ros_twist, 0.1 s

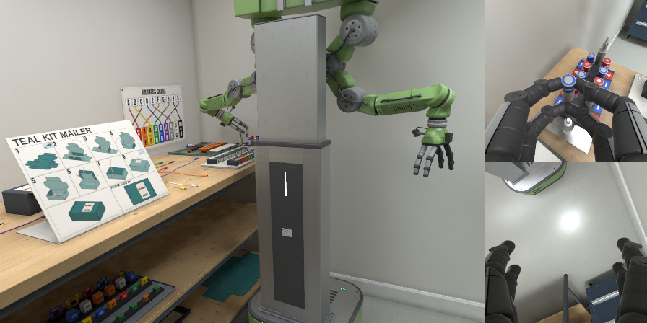R 40 -478 37, 0 0 -100, 89 -46 0, 126, tips 18 -74 147, 18 74 147, -18 74 147, -18 -74 147. L 345 511 113, 50 -64 -58, -79 -61 -2, 11, tips 19 16 146, 18 -11 146, -18 -6 145, -18 4 145. Base. Camera -1335 -569 370, 82 54 -22, 54 -84 -5

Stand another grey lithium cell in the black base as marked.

right_twist: {linear: {x: 0.000, y: 0.000, z: 0.000}, angular: {x: 0.00, y: 0.00, z: 0.00}}
right_gripper: {position: 0.126}
right_thumb: {thumb_x: 0.000, thumb_y: 0.000, thumb_z: 0.000}
right_index: {index_x: 0.000, index_y: 0.000, index_z: 0.000}
right_middle: {middle_x: 0.000, middle_y: 0.000, middle_z: 0.000}
right_ring: {ring_x: 0.000, ring_y: 0.000, ring_z: 0.000}
left_twist: {linear: {x: 0.008, y: 0.002, z: -0.061}, angular: {x: 0.00, y: 0.00, z: 0.00}}
left_gripper: {position: 0.000}
left_thumb: {thumb_x: 0.000, thumb_y: 0.000, thumb_z: 0.000}
left_index: {index_x: 0.010, index_y: 0.000, index_z: 0.000}
left_middle: {middle_x: 0.000, middle_y: 0.000, middle_z: 0.000}
left_ring: {ring_x: 0.000, ring_y: 0.000, ring_z: 0.000}
cmd_vel: {linear: {x: 0.000, y: 0.000}, angular: {z: 0.00}}
